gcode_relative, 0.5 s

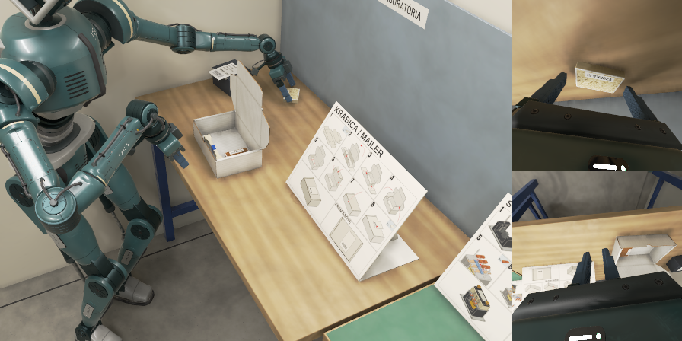R 399 -46 199, 25 35 -90, -82 58 0, 21. L 512 654 30, 47 7 -88, -16 99 -1, 104. Base. Camera 952 -1059 1136, -24 72 -65, 95 33 1

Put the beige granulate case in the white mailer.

T2 G91 G1 X-0.2 Y0.1 Z-7.7
